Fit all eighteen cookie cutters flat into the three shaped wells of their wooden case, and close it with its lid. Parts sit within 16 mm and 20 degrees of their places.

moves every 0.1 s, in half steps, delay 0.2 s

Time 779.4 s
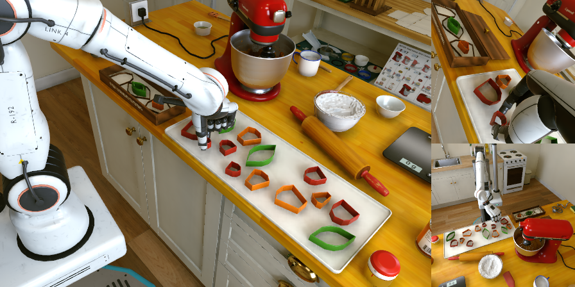C541 R501669452501600501521499598010t521544677i522589678m509562597r486557586l470557578e421550381

R440466569499478502500m500501497r499502498l500501498
R427480585499472502500
R421492591499472502500
R417498594502470501500r500502499
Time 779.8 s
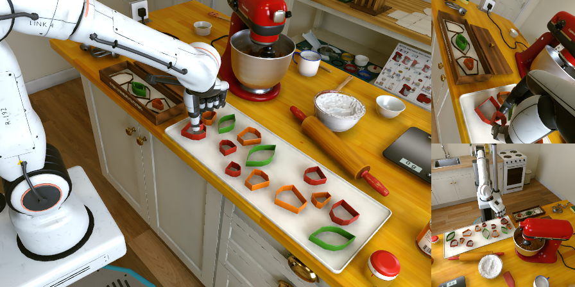C541 R493659462501600500511499599010t521544677i522590678m509562593r486558583l469558575e417549379

R417500596504470501500
R417500596503470503500
R418500592503470503500
R417500594503470503500
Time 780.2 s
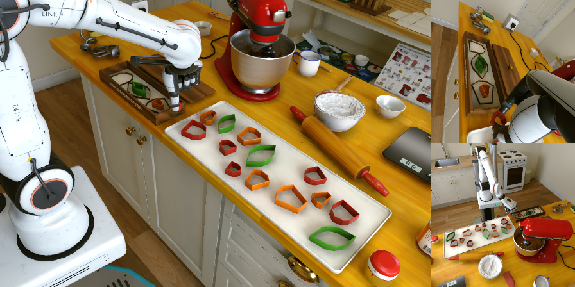C541 R475658482502600499488501599010t521544677i522590678m509563592r486560582l469558574e420550383

R419500595503472503500
R419502595504472501500
R418502592506470502500
R417500594505470504500
